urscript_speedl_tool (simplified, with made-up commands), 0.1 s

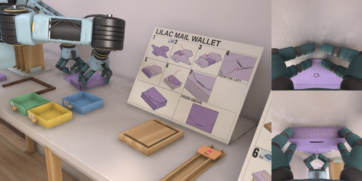R -174 489 1304, -28 88 38, -81 0 -58, 92, tips 19 -54 131, 19 54 131, -19 54 131, -19 -54 131. L -303 529 1484, -2 100 2, 81 0 58, 7, tips 19 13 106, 19 -11 105, -19 -16 108, -19 16 108. Base. Camera 521, 0 38 92, 100 0 0

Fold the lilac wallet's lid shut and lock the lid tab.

right: speedl(in_tool([0.000, 0.000, 0.000, 0.00, 0.00, 0.00]), a=5)
right: rq_move(44)
right: set_thumb([0.000, 0.000, 0.000])
right: set_index([0.000, 0.000, 0.000])
right: set_middle([0.000, 0.000, 0.000])
right: set_ring([0.000, -0.010, 0.010])
left: speedl(in_tool([0.000, 0.000, 0.000, 0.00, 0.00, 0.00]), a=5)
left: rq_move(239)
left: set_thumb([0.000, 0.000, 0.000])
left: set_index([0.000, 0.000, 0.000])
left: set_middle([0.000, 0.000, 0.000])
left: set_ring([0.000, 0.000, 0.000])
set_base([0.000, 0.000, 0.00])
